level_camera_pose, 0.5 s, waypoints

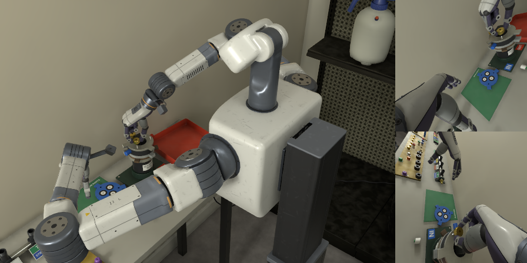R -225 1030 1309, 0 100 0, -97 0 -25, 9, tips 15 30 124, 16 63 125, 7 45 63, -10 42 57, -22 41 51. L -372 1037 1097, 0 100 0, 43 0 -90, 96, tips 15 12 123, 21 -106 124, 4 -106 125, -13 -107 122, -28 -104 102. Base. Camera 1227, -1 61 80, 100 1 0
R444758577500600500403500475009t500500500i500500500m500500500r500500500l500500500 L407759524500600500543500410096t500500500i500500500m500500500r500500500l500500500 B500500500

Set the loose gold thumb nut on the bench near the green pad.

R441783534500600500402500480000t502516495i503484494l501499501
